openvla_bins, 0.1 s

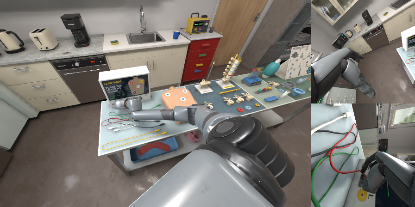R -245 14 822, -12 -5 99, -99 4 -12, 0, tips 19 35 106, 24 53 109, 6 44 70, -13 41 62. L -514 -53 135, 0 68 74, 58 60 -55, 96, tips 17 13 122, 29 -106 123, 6 -107 125, -18 -107 121. Base. Head -36 47. Camera 662, 0 -68 -74

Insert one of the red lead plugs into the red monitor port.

128 126 129 128 128 128 0 128 128 128 128 127 127 128 128 126 128 128 127 128 128 128 128 128 128 255 128 128 128 128 128 128 128 128 128 128 128 128 128 128 128 128 128
